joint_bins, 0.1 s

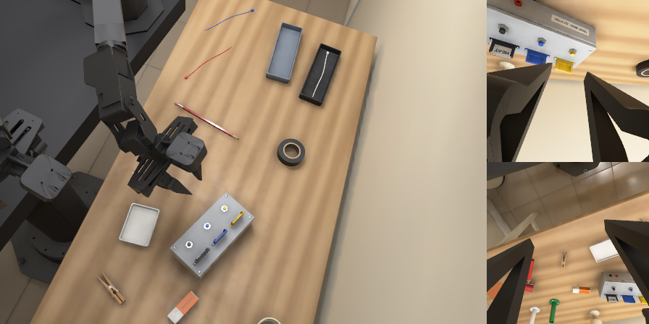R joints 61 16 70 0 96 60, 270 -92 199, -2 -4 -100, -1 100 -4, 66. L joints 53 34 64 -35 62 59, 492 61 124, 62 2 -78, 7 99 8, 31. Camera 613 -178 810, -8 42 -90, 90 43 12

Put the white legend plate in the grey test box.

128 128 128 128 128 128 255 131 139 116 116 116 131 120
